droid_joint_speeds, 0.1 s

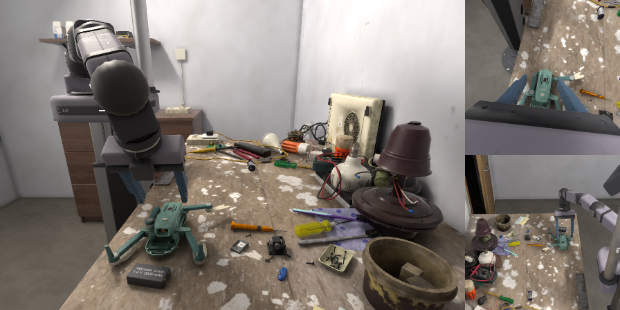R joints -34 80 32 16 96 28, 410 321 850, -53 -2 -85, -5 100 0, 81. Torso joints 832. Camera 885 477 1095, -95 -1 -30, -1 100 0

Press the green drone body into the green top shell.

[0.00, -0.05, 0.05, 0.00, 0.00, 0.00, 0.37, 0.000]
